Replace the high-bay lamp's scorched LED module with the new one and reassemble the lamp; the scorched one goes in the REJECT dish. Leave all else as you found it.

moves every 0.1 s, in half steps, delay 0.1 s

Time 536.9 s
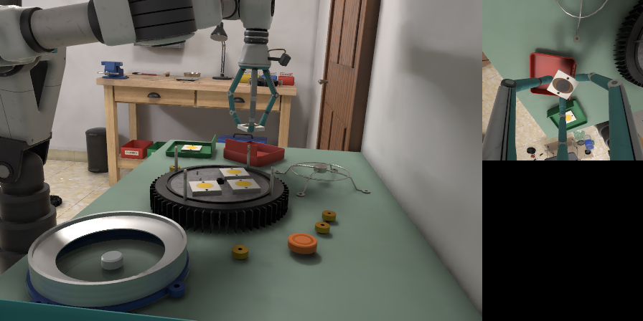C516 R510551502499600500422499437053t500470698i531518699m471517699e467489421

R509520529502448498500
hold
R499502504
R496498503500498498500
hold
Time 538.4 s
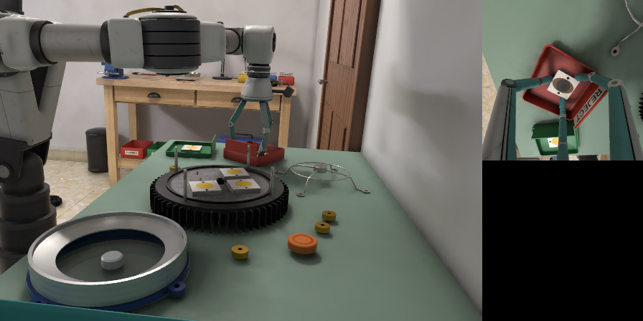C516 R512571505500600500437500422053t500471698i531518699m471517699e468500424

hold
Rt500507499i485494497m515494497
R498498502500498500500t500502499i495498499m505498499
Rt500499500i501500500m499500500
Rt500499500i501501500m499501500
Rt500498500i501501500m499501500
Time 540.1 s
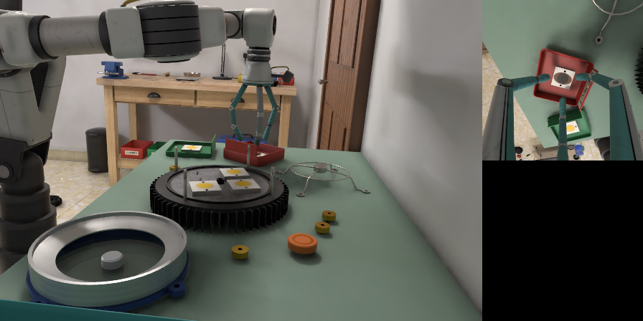C516 R510557505500600500407500463065t500461699i534519699m466520699e468493424

R471454509500640500500e493462497
R465464510500642500500i501501500e493466495
R457472512500642500500e495472497
R448482514500642502500e495474497
R442488515500642502500e492472491
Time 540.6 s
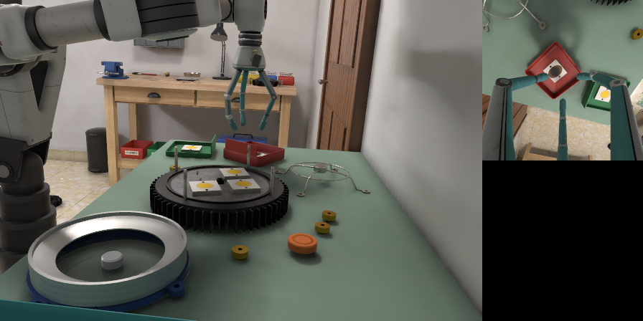C516 R502551507500600500419500559068t500459699i535520699m465521699e466485423

R434496516500642502500e493472493
R430502517500642500500e492474491
R426508518500642500500e493474497
R428508517500642500500e492470499
R426508519500642502500e490464500
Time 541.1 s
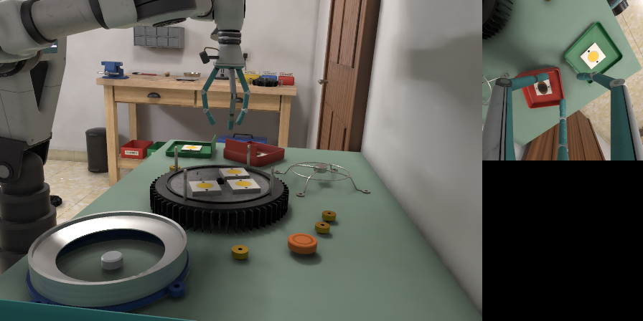C516 R490552510501600500498500600068t500459699i535520699m465521699e465479421

R426506519500642502500
R426508518500642502500
R426508518500642502500e488460510
R426508518500640500500e484454513
R434512516500634500500e485456517
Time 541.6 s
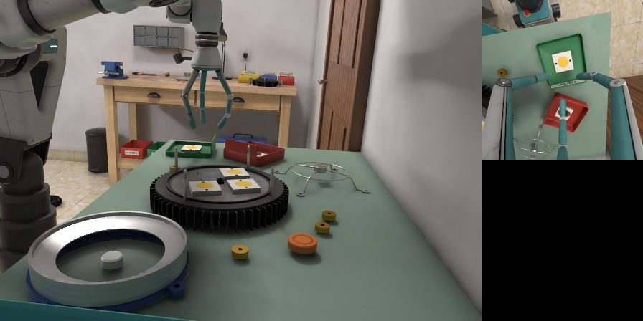C516 R475553513500600500584500554068t500459699i535520699m465521699e462470423

R450520513500624500500e488468514
R469520508500596500500e493482507
R483514505500558500500e496490501
Re498496502
hold
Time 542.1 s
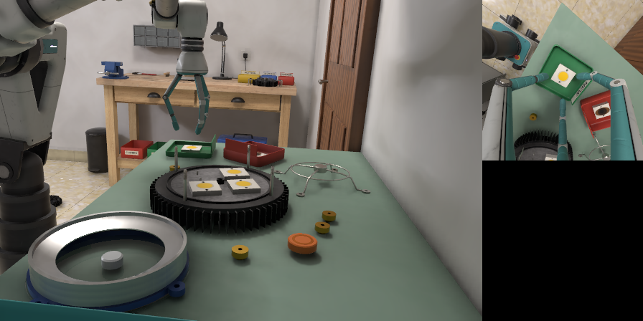C516 R468557515500600499600500495068t500459699i535520699m465521699e460465426

hold
hold
R500518502502498502500
R499538504
R499562504
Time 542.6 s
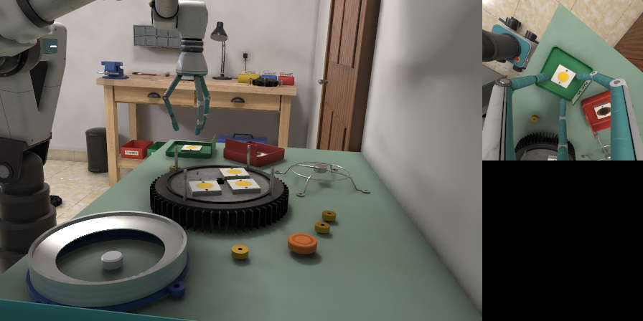C516 R468560515500600500600500496068t500459699i535520699m465521699e461466426

R499568506
R499560506
R499544504
R498526502
hold
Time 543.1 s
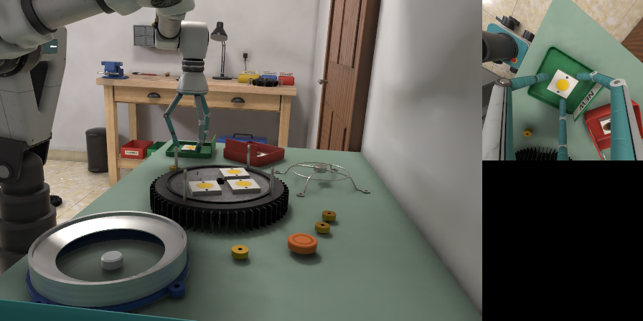C516 R468571516499600500600501496068t500459699i535520699m465521699e463472427

hold
Rt500503500i498499500m502498500
Rt500508500i493496500m507496500
Rt500501500i499499500m501499500
Rt500505499i493496499m507495499
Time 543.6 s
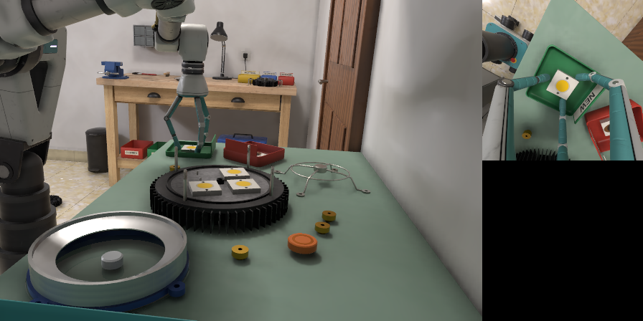C516 R468571516500600500600500496060t500465699i531518699m468519699e463473427

Rt500509498i487493497m513492497
Rt500514497i482490496m518490496
hold
Rm517492496
hold
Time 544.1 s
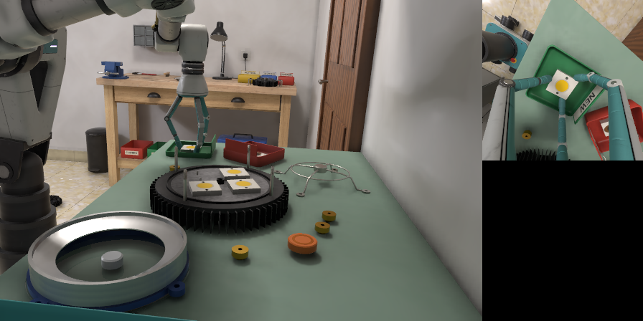C516 R468571516500600500600500496054t500469698i529516699m470516699e463473427

Ri483492496
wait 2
R498480500
R498458500500498500500e490476492
R499422496500496500500
R502396487500492500500
R506388454500488500500
R514396418500486500500
